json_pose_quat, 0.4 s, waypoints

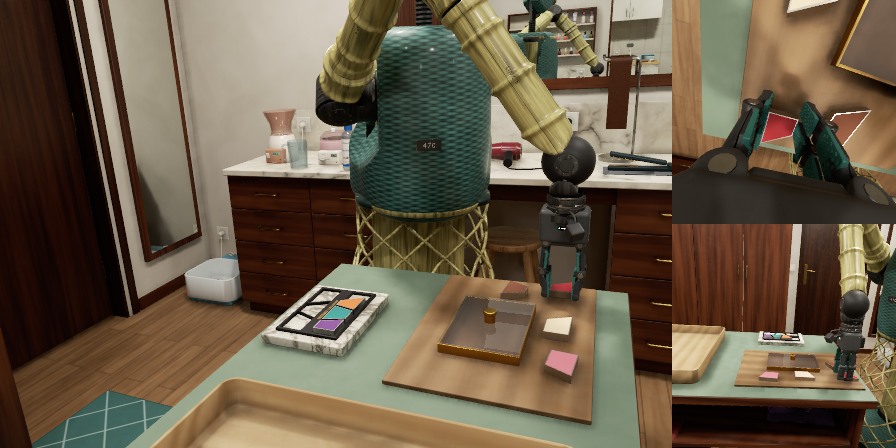R 609 223 36, 0 0 -100, -38 -92 0, 37. Base. Camera 1571 -104 464, -95 -8 -29, -6 100 -7
{"arm": {"position": [0.609, 0.223, 0.036], "rotation": [0.000, 0.981, -0.194, -0.001], "gripper": 0.037}, "base": [0.000, 0.000, 0.000]}

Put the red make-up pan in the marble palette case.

{"arm": {"position": [0.606, 0.182, 0.103], "rotation": [0.002, 1.000, -0.005, 0.000], "gripper": 0.022}}
